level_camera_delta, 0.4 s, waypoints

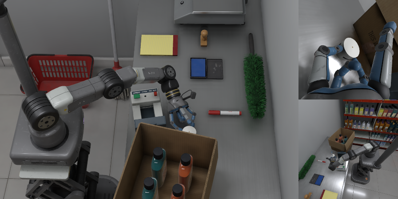R 74 1718 1043, 34 45 -82, -93 1 -38, 36, tips 0 -27 123, 93 0 112, 0 22 122, 17 0 79. Camera 1757, -4 82 57, 100 4 0

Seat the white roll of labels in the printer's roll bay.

R479370514529501471501t500500500i503500497m500500500r500500500
